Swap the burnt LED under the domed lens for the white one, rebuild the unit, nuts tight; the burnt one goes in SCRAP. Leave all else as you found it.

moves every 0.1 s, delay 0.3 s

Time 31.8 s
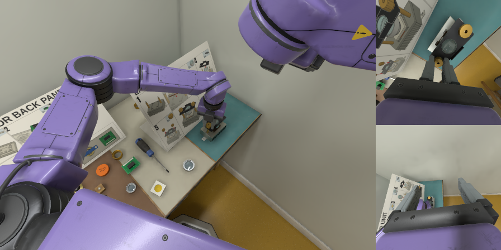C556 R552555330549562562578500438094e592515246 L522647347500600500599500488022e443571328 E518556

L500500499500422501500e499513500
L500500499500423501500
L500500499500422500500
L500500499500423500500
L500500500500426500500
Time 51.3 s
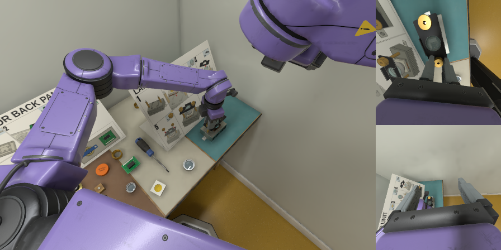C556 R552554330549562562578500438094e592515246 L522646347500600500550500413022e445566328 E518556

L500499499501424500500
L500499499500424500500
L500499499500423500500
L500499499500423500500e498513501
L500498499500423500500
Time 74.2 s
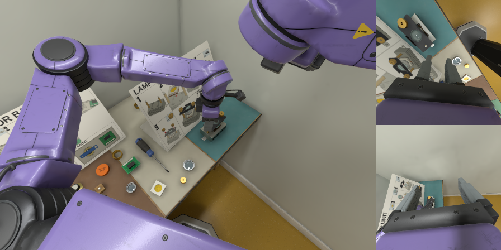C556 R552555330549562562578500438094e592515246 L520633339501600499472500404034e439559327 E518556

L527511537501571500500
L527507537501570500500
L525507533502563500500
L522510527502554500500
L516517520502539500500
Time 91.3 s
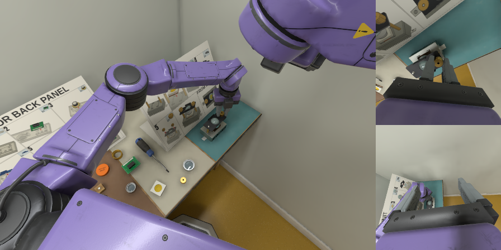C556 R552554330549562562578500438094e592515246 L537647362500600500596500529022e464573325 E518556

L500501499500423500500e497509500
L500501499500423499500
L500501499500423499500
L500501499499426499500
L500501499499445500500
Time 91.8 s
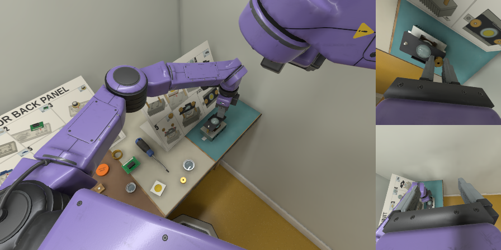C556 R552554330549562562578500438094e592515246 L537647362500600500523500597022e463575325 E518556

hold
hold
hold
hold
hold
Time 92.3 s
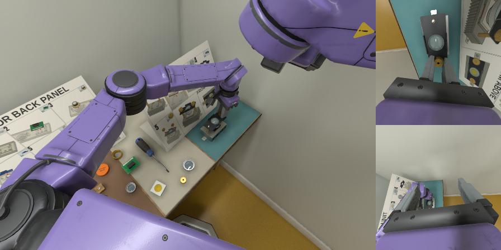C556 R552554330549562562578500438094e592515246 L537647362500600500449500586022e463577325 E518556

L500501499500508500510
L500500499500518500500
L500499500500537500500
L500499501500555500500
L500499500500568500500
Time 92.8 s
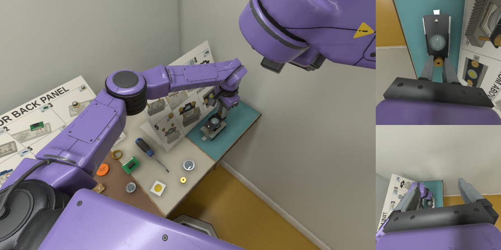C556 R552554330549562562578500438094e592515246 L537647362500600500450500586032e463577325 E518556

L500500500500574500500
L500500500500576500500
L500500500500577500500
L500500500500577500500
L500500500500578500500
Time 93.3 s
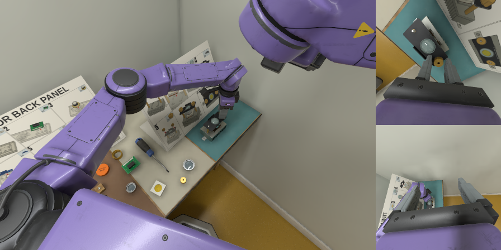C556 R552554330549562562578500438094e592515246 L537647362500600500524500597032e463575325 E518556

L500500500500578500500
L500500500500577500500
L500500500500577500500
L500499500501577499500
L500499500500578499500
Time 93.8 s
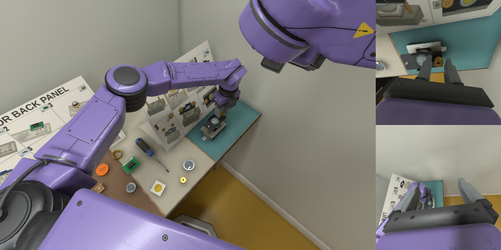C556 R552554330549562562578500438094e592515246 L537647362500600500596500528032e464573325 E518556

L499500500500577500500
L500500500500577500500
L500500500500577500500
L500500500501578500500
L500500500500578500500
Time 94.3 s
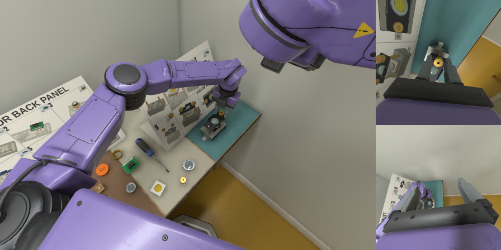C556 R552554330549562562578500438094e592515246 L537647362500600500573500431032e464572325 E518556

L500499500500577500500
L500499500500577500500
L500500500500577500500
L500500499500577500500
L500500500500577500500
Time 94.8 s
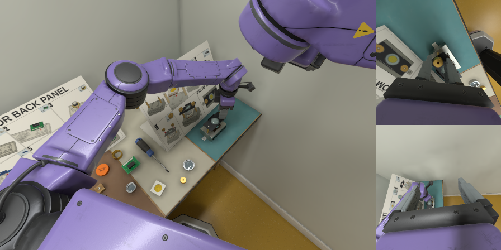C556 R552554330549562562578500438094e592515246 L537647362500600500477500403032e465570325 E518556

L500500500500574500500
L500500500500554500500
L500500500500532500500
hold
hold
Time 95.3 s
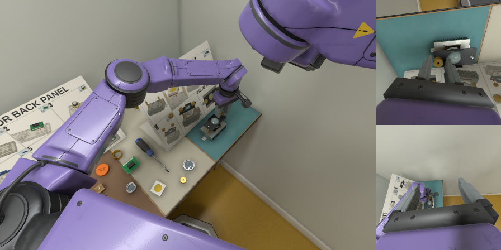C556 R552554330549562562578500438094e592515246 L537647362500600500405500469032e465570325 E518556

hold
hold
L500499500500492500481
L499499500500482500500
L500499500500463500500
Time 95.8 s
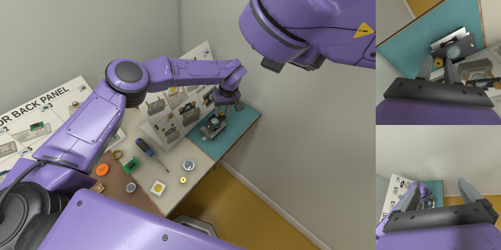C556 R552554330549562562578500438094e592515246 L537647362500600500401500487032e465570325 E518556

L500499500500445500500
L500499500500432500500
L499499500500426500500
L499499500500424500500
L499499500500423500500
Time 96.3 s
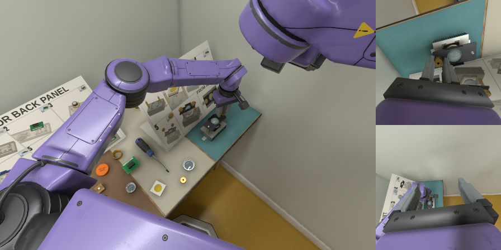C556 R552554330549562562578500438094e592515246 L537647362500600500414500449022e465570325 E518556

L499499500500422500500
L499499500500422500500
L499499500500422500500
L499500500500423500500
L499500500500423500500
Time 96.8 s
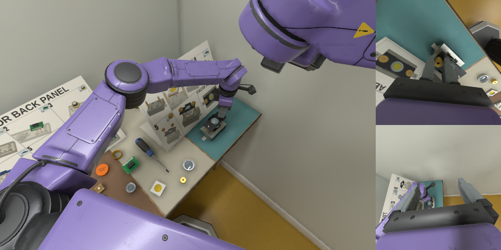C556 R552554330549562562578500438094e592515246 L537647362500600500499500400022e464571325 E518556

L499500499500423500500
L500500499500423500500
L500500499500422500500
L500500499500422500500
L500500499500422500500
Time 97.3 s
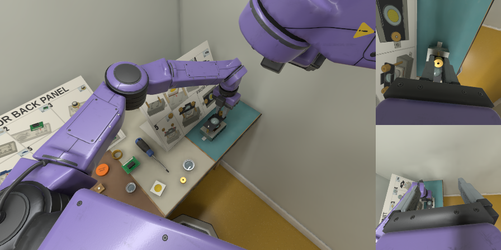C556 R552554330549562562578500438094e592515246 L537647362500600500586500449022e464572325 E518556

L500500499500423499500
L500500499500423499500
L500500499500423500500
L500500499500423500500
L500500500500423500500
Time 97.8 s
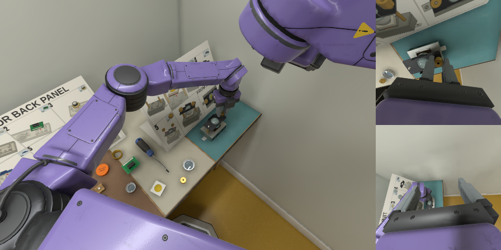C556 R552554330549562562578500438094e592515246 L537647362500600500587500549022e464574325 E518556

L500500500500422500500
L500500500500422500500
L500500500500426500500
L500500500500446500500
L500500500500468500500
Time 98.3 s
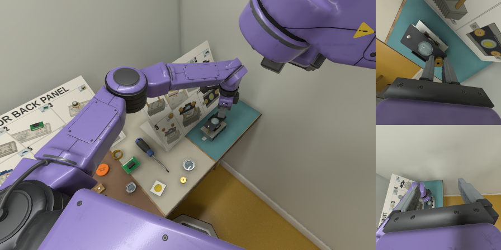C556 R552554330549562562578500438094e592515246 L537647362500600500502500600022e463576325 E518556

hold
hold
hold
hold
L500500500500508500510
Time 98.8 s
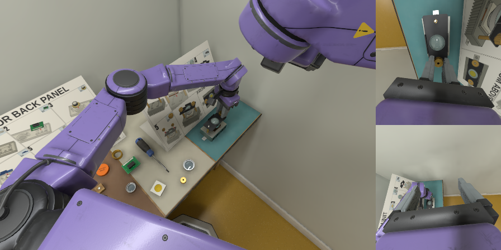C556 R552554330549562562578500438094e592515246 L537647362500600500447500585022e463577325 E518556

L500499500500518500500
L500499500500537500500
L500499500500555499500
L500500499500567499500
L500500500500573500500
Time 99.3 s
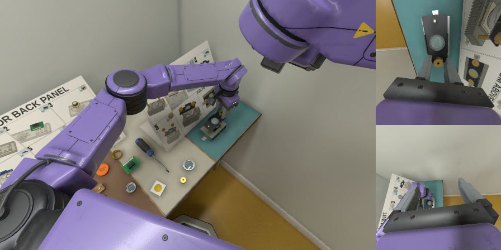C556 R552554330549562562578500438094e592515246 L537647362500600500455500590032e463576325 E518556

L500500500500575500500
L500499500500576500500
L500500500500577500500
L500500500501577500500
L500500500500577500500
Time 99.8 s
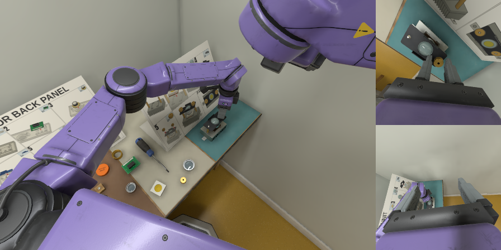C556 R552554330549562562578500438094e592515246 L537647362500600500543500590032e464574325 E518556

L500500499500577500500
L500499500500577500500
L500500500500576499500
L500500500500576499500
L500500500500576500500
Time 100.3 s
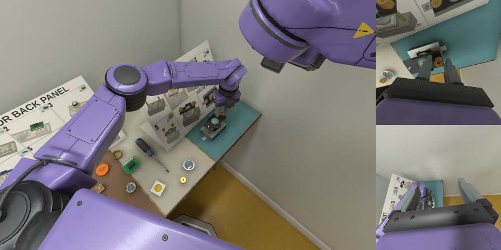C556 R552554330549562562578500438094e592515246 L537647362500600500600500509032e464573325 E518556

L500499500500577500500
L500500500500577500500
L500500500500577500500
L500500500500576499500
L500500500500576499500
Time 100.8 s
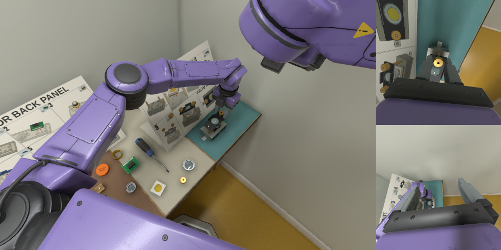C556 R552554330549562562578500438094e592515246 L537647362500600500559500419032e465571325 E518556

L499500500500576500500
L499500500500577500500
L500500500500577500500
L500499500500577500500
L500499500500573500500
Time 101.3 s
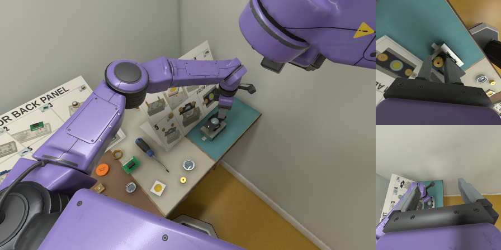C556 R552554330549562562578500438094e592515246 L537647362500600500461500408032e465570325 E518556

L500499500500553500500
L500500500500531500500
hold
hold
hold
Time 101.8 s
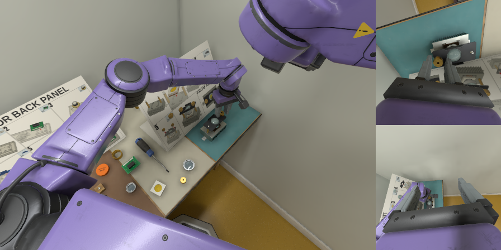C556 R552554330549562562578500438094e592515246 L537647362500600500403500475032e465569325 E518556

hold
L500500499500492500481
L501500499500482500500
L501500499500463500500
L500500499500446500500
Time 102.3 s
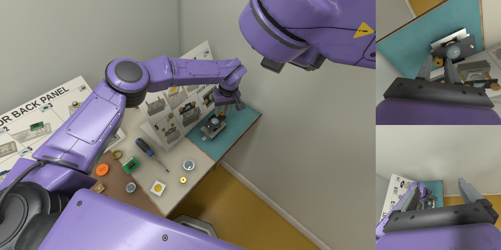C556 R552554330549562562578500438094e592515246 L537647362500600500402500482032e465569325 E518556

L500500499500433500500
L500500499500427500500
L500500499500424500500
L500500499500424500500
L500500499500424500500
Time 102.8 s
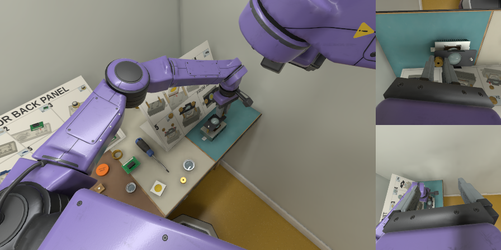C556 R552554330549562562578500438094e592515246 L537647362500600500429500430023e465570325 E518556

L500500499500423500500
L500500499500423500500
L500500499500423500500
L500500499500423500500
L500500499500424500500
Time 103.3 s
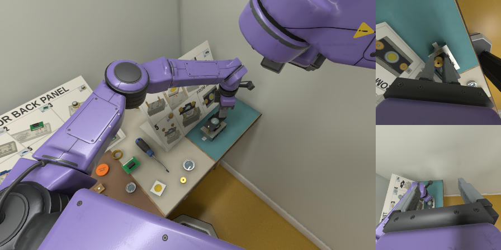C556 R552554330549562562578500438094e592515246 L537647362500600500523500403023e465571325 E518556

L500500499500424500500
L500500499500424500500
L500500499500423500500
L500500499500423500500
L500500499500423500500
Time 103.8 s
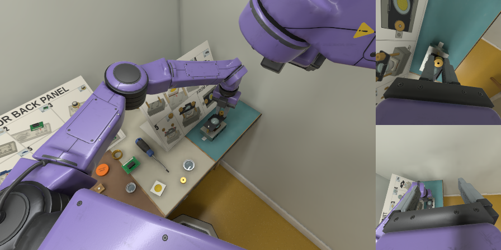C556 R552554330549562562578500438094e592515246 L537647362500600500595500470023e464572325 E518556

L500500499500423500500
L500499499500423500500
L500499499500423500500
L500498499500424499500
L500497499500424499500
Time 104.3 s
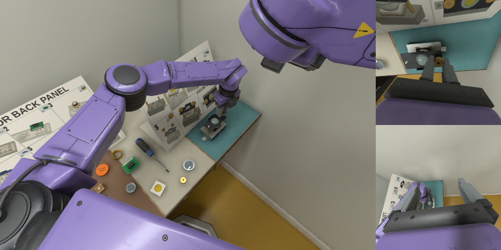C556 R552554330549562562578500438094e592515246 L537647362500600500575500567023e464574325 E518556

L500496499500424499500
L500496500500427500500
L500497500499446500500
L500498500499468500500
hold
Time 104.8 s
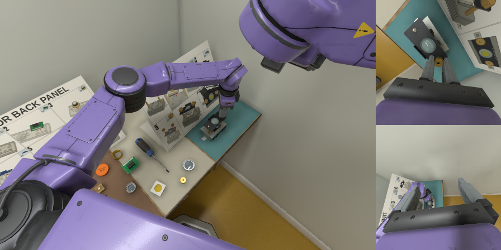C556 R552554330549562562578500438094e592515246 L537646362500600501482500598023e463575325 E518556

L500500500500495500500
hold
hold
hold
L499495499500506500500
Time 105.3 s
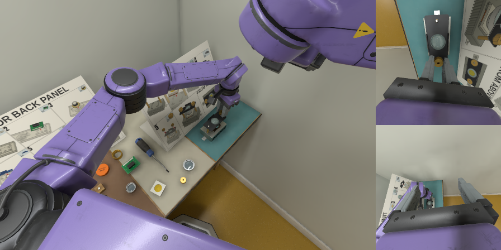C556 R552554330549562562578500438094e592515246 L537645362500600500446500584023e463576325 E518556

L497491497500513500500
L491485491500526500500
L484483483500538500500
L473485471500548500500
L463490460500554500500
L455495451500556501500
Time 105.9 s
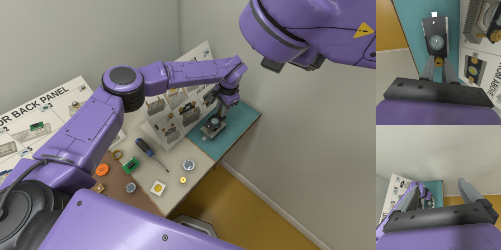C556 R552554330549562562578500438094e592515246 L536643361500600500461500592023e459573326 E518556

L451499447500557501500
L450502444499558501500
L451504446499558501500
L457512452499558501500
L464521460499558501500
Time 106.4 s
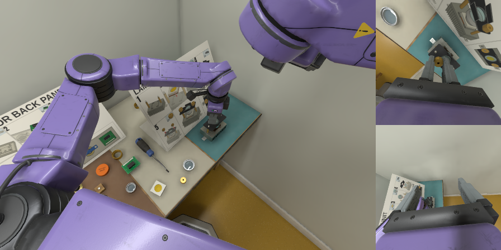C556 R552554330549562562578500438094e592515246 L521640345501600501531498595023e438567328 E518556

L476535472499558501500
L485546483499557501500
L493553492500555500500
L497553497500550500500
L499545499500539500500
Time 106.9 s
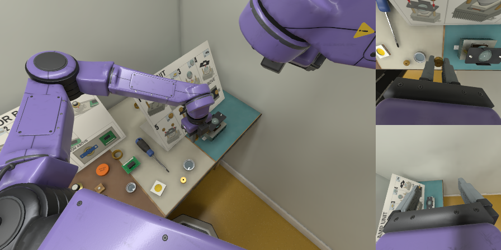C556 R552554330549562562578500438094e592515246 L506647329500600500589500545023e427567326 E518556

L500534499500527500500
L500522499
L500513499
hold
hold
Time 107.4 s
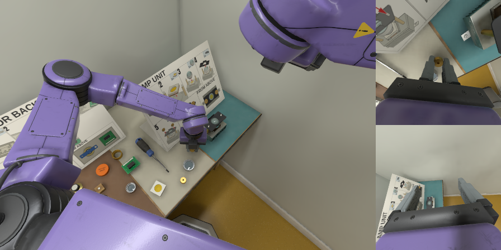C556 R552554330549562562578500438094e592515246 L505665328500600500600500490023e430573327 E518556

hold
L500501500500500500511
hold
R500501501500499500468 L500500500
R501506503501495499500 L500495500
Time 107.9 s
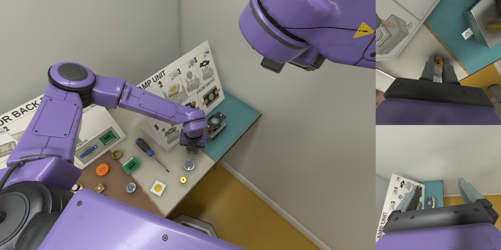C556 R552554330549562562578500438094e592515246 L505667328500600500599500487028e431573327 E518556

R502515506502489499500 L500489500e494497500
R504530512505478497500 L500476500
R505545517507468497500 L500463500
R505556520510462496500 L500451501501501500500
R503563519512461497500 L500443503502502500522
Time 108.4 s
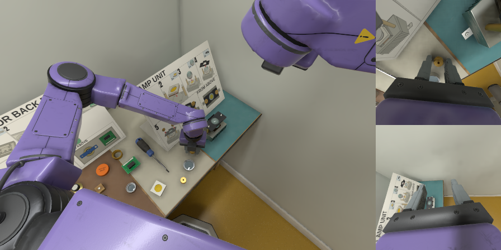C556 R553557332545560566582500443062e597517246 L505665328500600500599500487034e430572327 E518556

R500567515514467497500 L498439509506504499500
R496569511514474498500 L496438517510506498500
R492570507515485498500 L493438526515509497500
R489571505514495498500 L491439534520511496500
R485570503513506499500 L490439539523513495500
